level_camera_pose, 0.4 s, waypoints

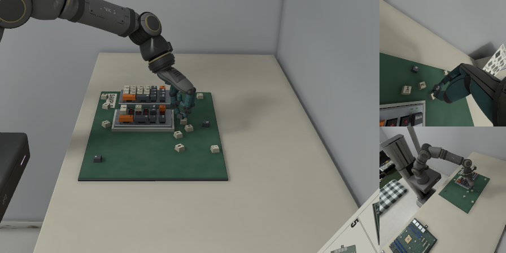R -3 540 1054, -1 100 2, 81 2 -58, 4, tips 13 27 104, 13 50 105, 6 37 55. Base. Camera 607, 1 48 88, 100 -3 0
R499635514499600502581502442004t500500500i500500500m500500500 B500500500

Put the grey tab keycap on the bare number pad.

R488636529500600500511500401000t501509497i501490497m500501498
